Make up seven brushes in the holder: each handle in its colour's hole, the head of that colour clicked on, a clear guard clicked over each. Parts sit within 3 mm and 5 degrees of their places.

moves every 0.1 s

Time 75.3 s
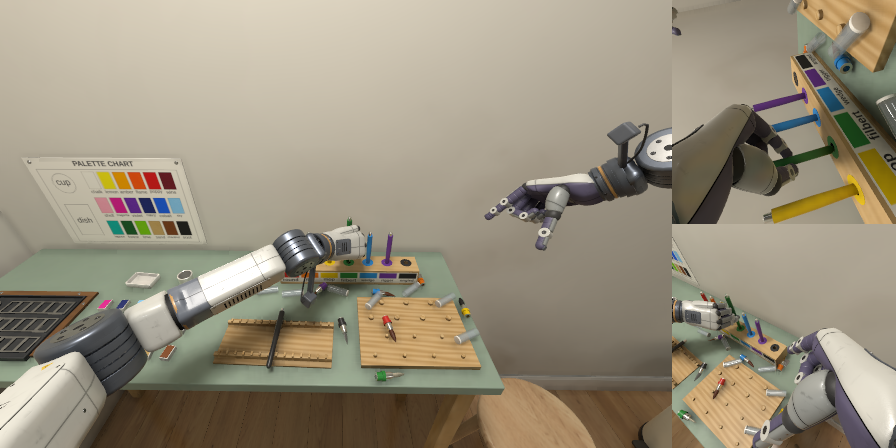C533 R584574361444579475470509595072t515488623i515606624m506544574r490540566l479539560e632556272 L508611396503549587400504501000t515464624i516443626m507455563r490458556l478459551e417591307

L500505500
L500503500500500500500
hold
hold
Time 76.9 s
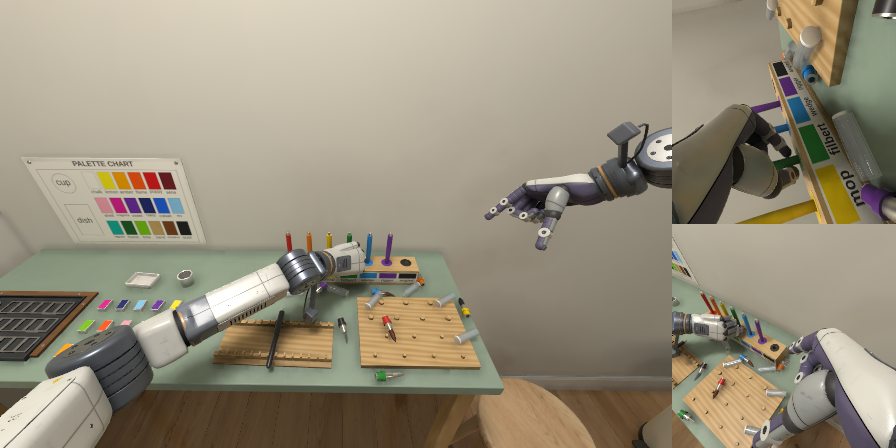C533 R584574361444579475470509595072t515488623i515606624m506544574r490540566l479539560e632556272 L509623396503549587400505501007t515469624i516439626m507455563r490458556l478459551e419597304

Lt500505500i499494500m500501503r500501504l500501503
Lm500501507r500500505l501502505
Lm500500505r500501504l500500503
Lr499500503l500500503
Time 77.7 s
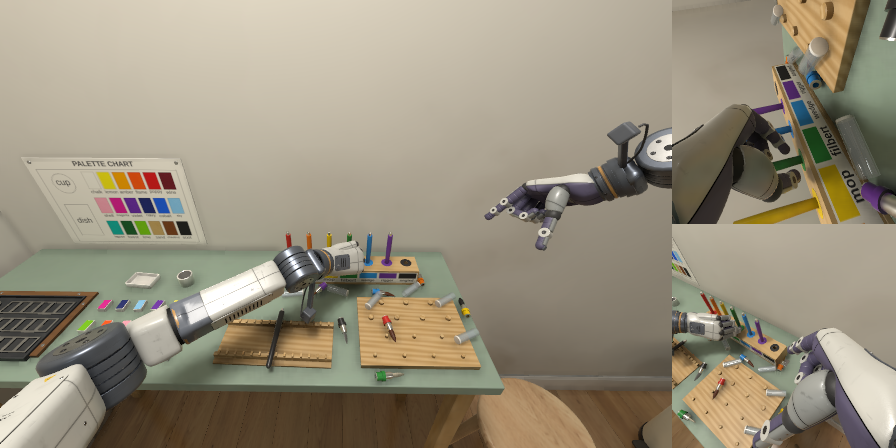C533 R584574361444579475470509595072t515488623i515606624m506544574r490540566l479539560e632556272 L508621392503554584400505501011t515472624i515435626m506457572r490459564l478460558e417595304

L490488478482501501500m500500502r500501501
L487489477480501501500m500500502l500500501
L485491477479501501500r500501501l500501501
L484492478480501501500
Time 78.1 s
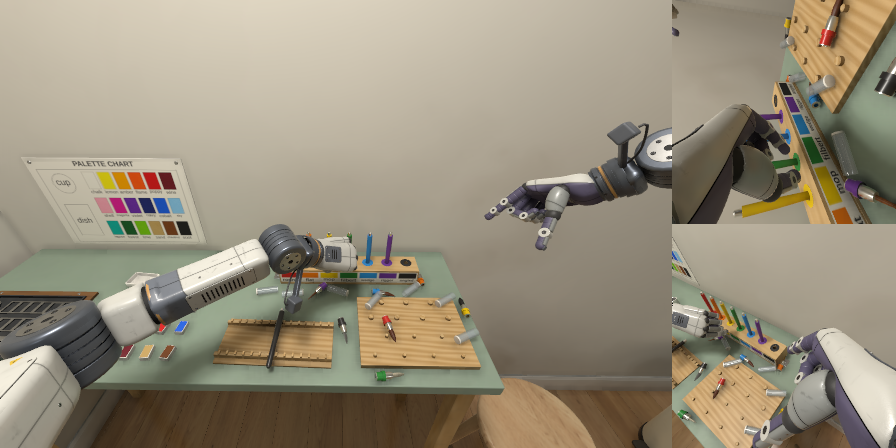C533 R584574361444579475470509595072t515488623i515606624m506544574r490540566l479539560e632556272 L502617382503575566400503501011t515472625i515435626m506457574r490460565l478461559e410585306

L483494479480501501500r500500501
L482495480479500501500
L481495480479501501500
L480496481480501501500
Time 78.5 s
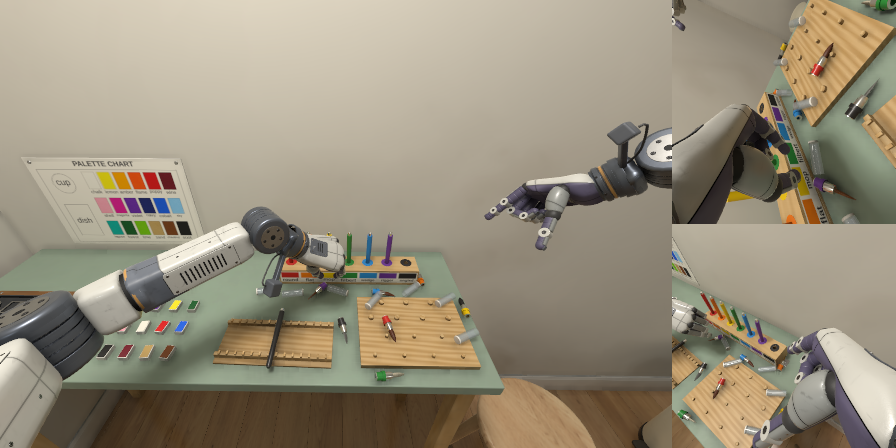C533 R584574361444579475470509595072t515488623i515606624m506544574r490540566l479539560e631556272 L494616372503591542400503502011t515472625i515435626m506457574r490460566l478461560e406580306

L480497481480501501500
L480498482480500501500
L480500482480500501500
L479501482479501502500
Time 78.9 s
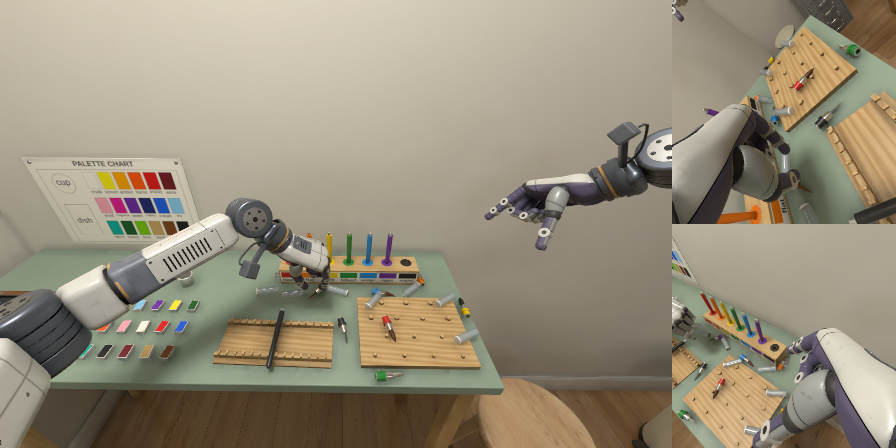C533 R584574361444579475470509595072t515488623i515606624m506544574r490540566l479539560e632556272 L486616364502599514400502501011t515472625i515435626m506457574r490460566l478461560e403579305

L479501483479501501500
L479502483480501501500e496496499
L479505483480501501500
L479506484480501502500
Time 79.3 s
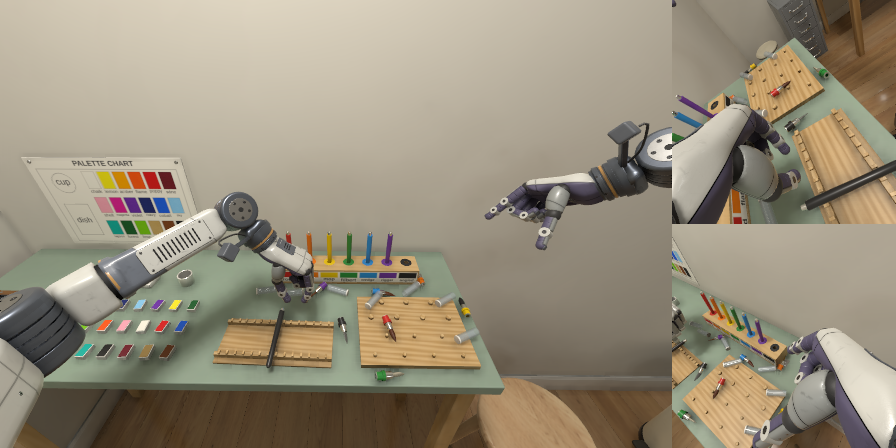C533 R584574361444579475470509595072t515488623i515606624m506544574r490540566l479539560e632556272 L477617355501599486400501503011t515472625i515435626m506457574r490460566l478461560e402577304

L479509484480500502500
L480512484480500501500
L482515486480501501500
L487516491483501501500
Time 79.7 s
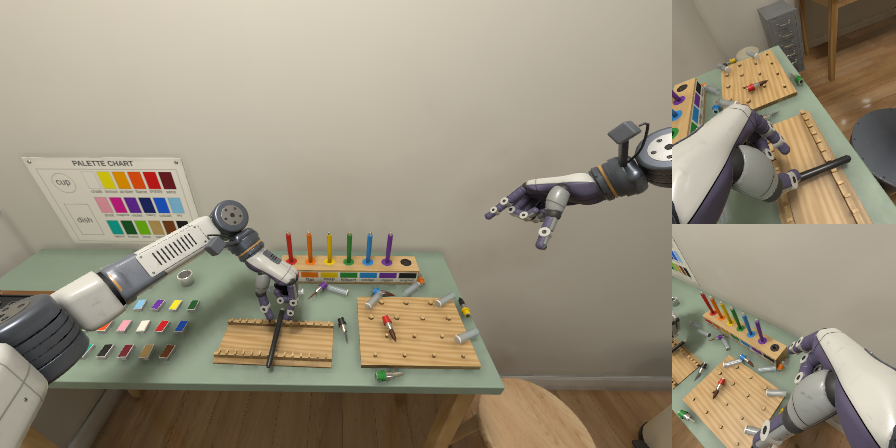C533 R584574361444579475470509595072t515488623i515606624m506544574r490540566l479539560e632556272 L469621348499591459400500503011t515472625i515435626m506457574r490460566l478461560e402580304

L493515495487501501500
L498510498492500501500
hold
hold
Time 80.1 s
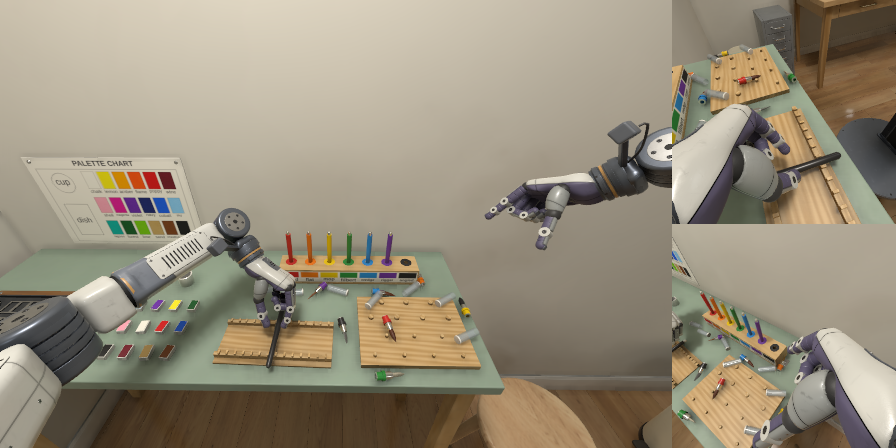C533 R584574361444579475470509595072t515488623i515606624m506544574r490540566l479539560e632556272 L468625347498587450400500503011t515472624i515435626m506457574r490460566l478461560e405582305

hold
L499505501
L499511501
L499515501500501500500
L499514500
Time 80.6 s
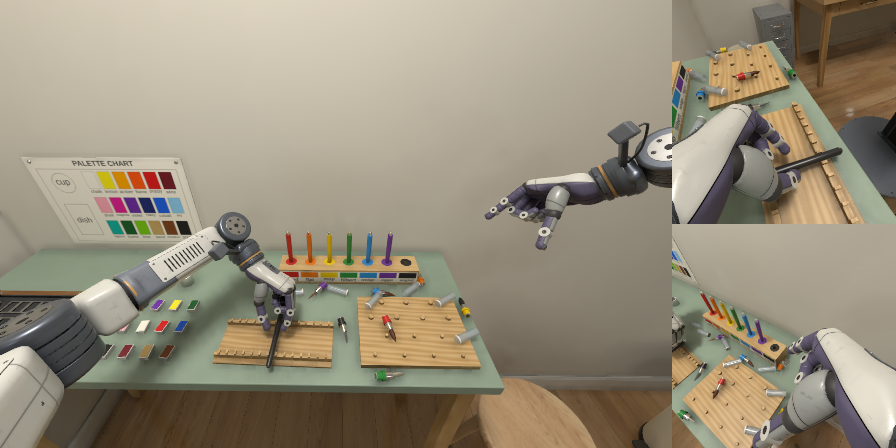C533 R584574361444579475470509595072t515488623i515606624m506544574r490540566l479539560e632556272 L468628347498587450400500504011t515472625i515435626m506457574r490460566l478461560e406584305

L499512500
L500509500t500495500i500506500
L500506500
L500503500t500495500i501507500
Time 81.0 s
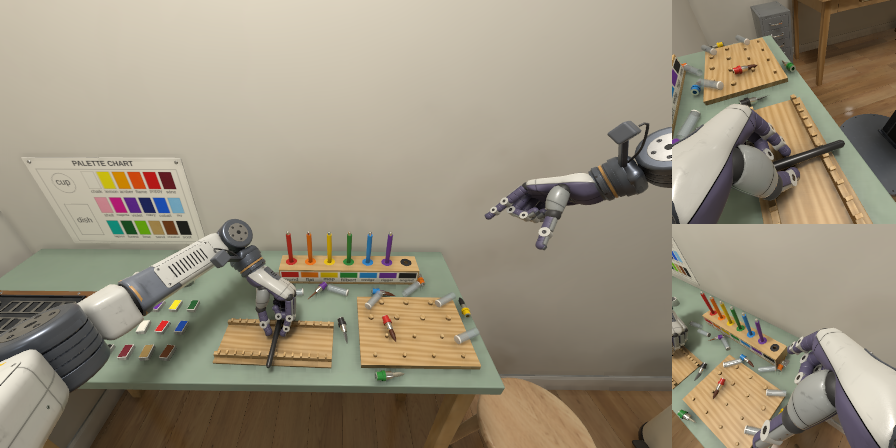C533 R584574361444579475470509595072t515488623i515606624m506544574r490540566l479539560e632556272 L467632347498587450400500504005t515468625i515439626m506457574r490460566l478461560e407585304

Lt500495500i501507500
Lt500495500i500502499
Lt500499500i500503499
L500499500t500495498i501509497r500500499
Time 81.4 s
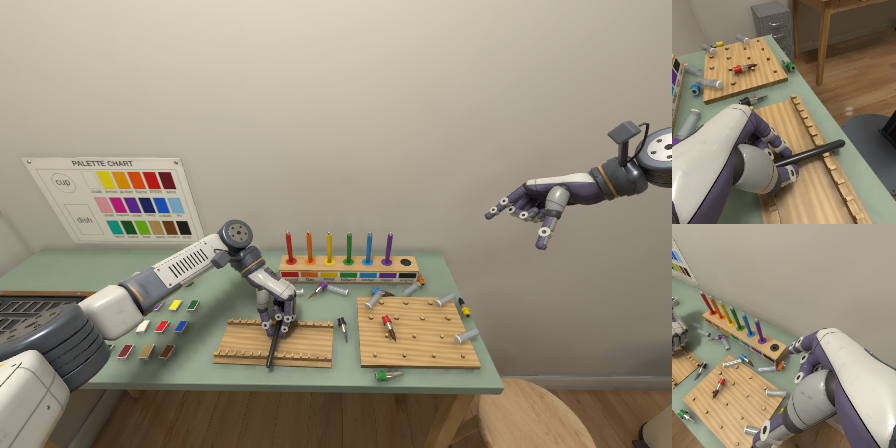C533 R584574361444579475470509595072t515488623i515606624m506544574r490540566l479539560e631556272 L467632347498587450400500504002t515465625i516441626m506457574r490460566l478461560e407586304

L503493501502500500500t501491497i502513496m500500497r500500497l501499498
L507486503506500500500t501488496i502515495e495491501
L516479506511500499500m500500497r500500497l501500497e494487501
L524476509516500499500m500500497r500500497l501500498
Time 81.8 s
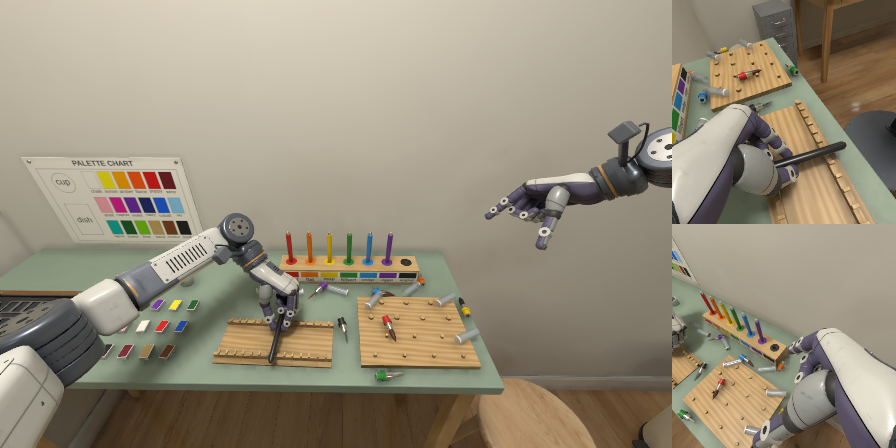C533 R584574361444579475470509595072t515488623i515606624m506544574r490540566l479539560e632556272 L471628349498590457400500504000t515466625i516444626m506457571r490460563l479461557e406583305

L533476512519500499500m500500497r500500497l500500498
L537478515520500499500m500500497r500500497l500500498
L539481516520500499500
L539482517520499499500m500500497r500499497l500499498
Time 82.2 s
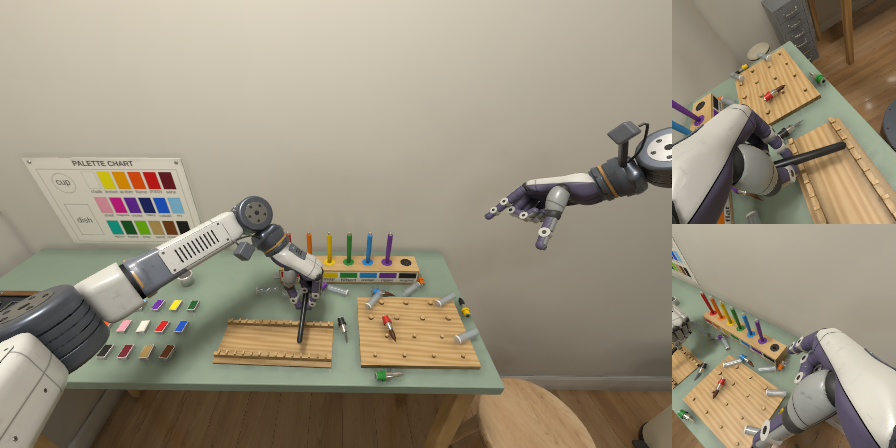C533 R584574361444579475470509595072t515488623i515606624m506544574r490540566l479539560e631556272 L485619356499599484400500504001t515465625i516444626m506456568r490460560l479461555e408579307

L540484516520499499500e514490509
L540485516521499499500m500500497r500499498l500499498e514488509
L540486517521500499500
L540487518521500499500i502512496m500499498r499499498l500499498
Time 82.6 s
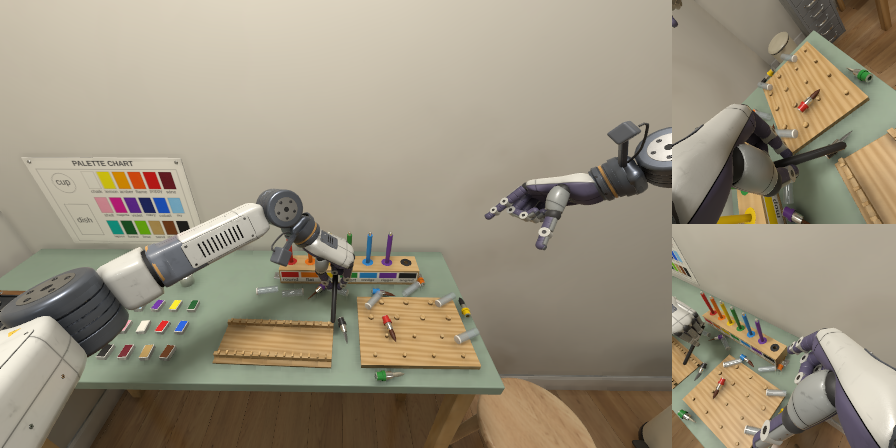C533 R584574361444579475470509595072t515488623i515606624m506544574r490540566l479539560e632556272 L502612364500599513400499503001t515465625i516444626m506456565r490459557l478459552e415574311

L540488518520500499500
L540489518520500500500
L540490519520499499500
L540491520521499499500
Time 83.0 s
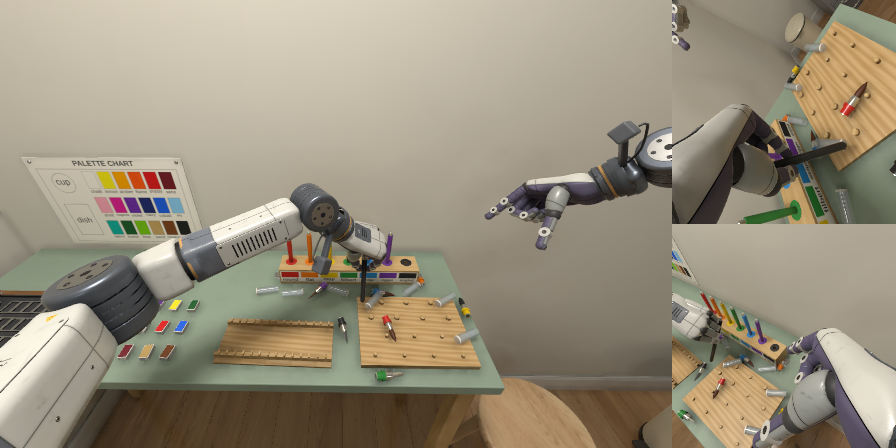C533 R584574361444579475470509595072t515488623i515606624m506544574r490540566l479539560e631556272 L518607373500592540400499503001t515465625i516443626m506455564r490458556l478458551e425572315

L539493521521500499500
L539493522521500499500
L538495523520499499500e532498504
L538497524520499499500
